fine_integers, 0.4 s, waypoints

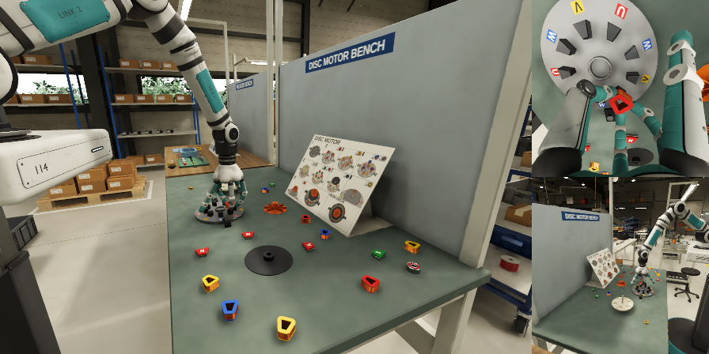R 461 348 54, 0 -1 -100, 67 -74 0, 31, tips 0 -23 146, 100 -32 140, 14 20 146, -14 19 146, -100 -32 140. Base. Camera 441 -465 389, 18 94 -28, 98 -19 -1
46145,34779,5389,29271,11257,-92,3084,0,-2307,14572,9985,-3245,14005,1369,1956,14591,-1353,1899,14575,-9987,-3242,14004,0,0,0

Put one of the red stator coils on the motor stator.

46020,34998,5193,29379,11132,-15,1593,0,-1174,13993,9971,-3231,14049,869,956,14091,-765,1030,14094,-9971,-3230,14048,2,1,1
